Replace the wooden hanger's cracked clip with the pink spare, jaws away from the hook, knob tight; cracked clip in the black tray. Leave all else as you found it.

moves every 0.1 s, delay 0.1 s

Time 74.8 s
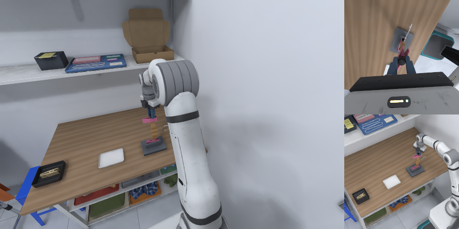C537 R472623407500600500555500416021e503533326

R500499500499560500500
R500499500499559500500
R500500500500559500500
R500500499500559500500
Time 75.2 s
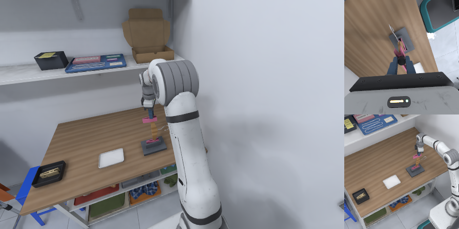C537 R472623407500600500474500403021e503533326

R500499499500559500500
R500499500499559500500
R500499500499559500500
R500500500500559500500
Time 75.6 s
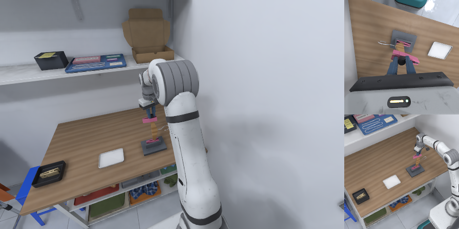C537 R472623407500600500407500464021e502533326

R500500499500559500500
R500500500500559500500
R500500500500559500500
R500500500500560500500
